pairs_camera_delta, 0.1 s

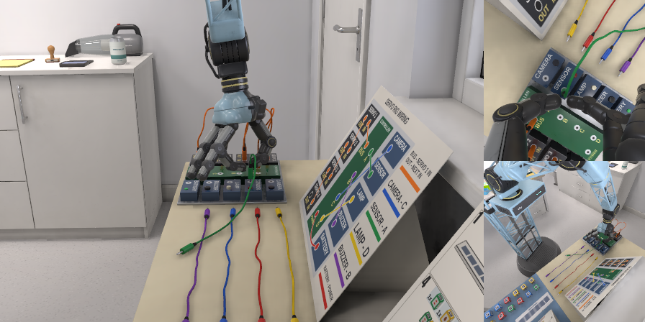R 13 17 1174, 15 98 13, -87 20 -46, 8, tips 0 -17 158, 30 126 156, 0 14 160, -30 124 157. Base. Camera 463, -2 -94 -33

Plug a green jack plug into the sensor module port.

position x=+0 y=+0 z=+0 grip=+6 thumb thumb_x=+0 thumb_y=-3 thumb_z=+0 index index_x=+0 index_y=-1 index_z=+1 middle middle_x=+0 middle_y=+3 middle_z=+0 ring ring_x=+0 ring_y=+1 ring_z=+1 | base forward=+0 left=+0 turn_left=+0.0
